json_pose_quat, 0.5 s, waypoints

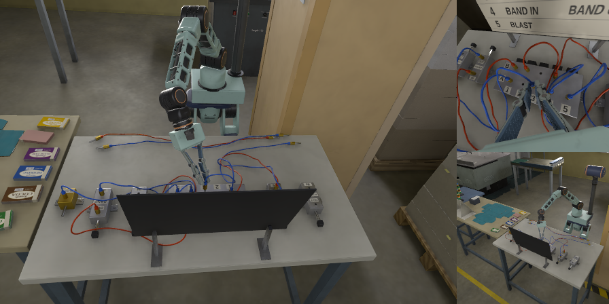R 719 -81 1042, 48 34 -81, 51 -86 -5, 11. Base. Camera 1406 -137 1809, -72 14 -68, 11 99 9
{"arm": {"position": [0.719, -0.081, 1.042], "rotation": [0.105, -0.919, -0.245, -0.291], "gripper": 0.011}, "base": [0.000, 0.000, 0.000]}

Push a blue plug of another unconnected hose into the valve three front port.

{"arm": {"position": [0.719, -0.081, 1.023], "gripper": 0.000}}
